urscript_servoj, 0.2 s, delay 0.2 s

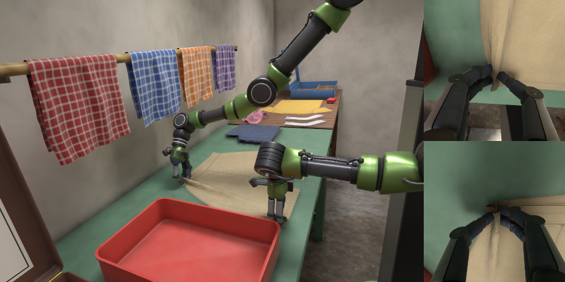R joints 28 35 41 41 -73 87, 627 -429 19, 0 -1 -100, -59 -80 1, 7, tips 0 -9 146, 12 15 147, -12 15 146. L joints -38 2 88 40 -89 91, 351 -82 19, 0 0 -100, -59 -80 0, 7, tips 0 14 146, 12 -11 148, -12 -10 147. Torso joints 688. Base. Camera 608 556 521, -11 -94 -33, -98 15 -10
servoj([0.4810, 0.6115, 0.7094, 0.7192, -1.2774, 1.5245]) # right
rq_move(241) # right
set_thumb([0.000, -0.009, 0.146]) # right
set_index([0.012, 0.015, 0.147]) # right
set_middle([-0.012, 0.015, 0.146]) # right
servoj([-0.6666, 0.0420, 1.5380, 0.6982, -1.5533, 1.5966]) # left
rq_move(241) # left
set_thumb([0.000, 0.014, 0.146]) # left
set_index([0.012, -0.011, 0.148]) # left
set_middle([-0.012, -0.010, 0.147]) # left
set_torso([0.688])
set_base([0.000, 0.000, 0.0000])

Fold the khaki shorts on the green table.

servoj([0.4856, 0.6133, 0.6984, 0.7209, -1.2749, 1.5167]) # right
rq_move(255) # right
set_thumb([0.000, -0.007, 0.145]) # right
set_index([0.012, 0.010, 0.146]) # right
set_middle([-0.012, 0.009, 0.147]) # right
servoj([-0.6709, 0.0438, 1.5280, 0.6969, -1.5491, 1.5979]) # left
rq_move(255) # left
set_thumb([0.000, 0.011, 0.145]) # left
set_index([0.012, -0.004, 0.147]) # left
set_middle([-0.012, -0.002, 0.147]) # left
set_base([0.000, 0.000, -0.0001])
